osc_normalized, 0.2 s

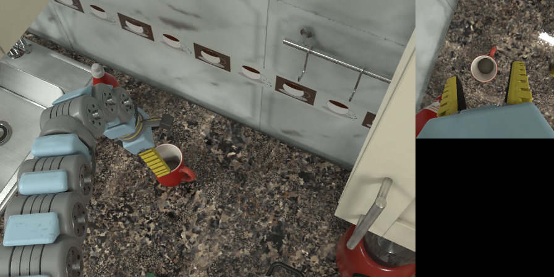R 795 51 1068, 21 -27 -94, -76 -65 2, 92. Base. Camera 417 -337 2144, 37 25 -89, 47 -88 -5

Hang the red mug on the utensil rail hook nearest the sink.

[-0.064, 0.067, -0.048, 0.023, -0.006, -0.011, -0.99, 0.000, 0.000, 0.000]
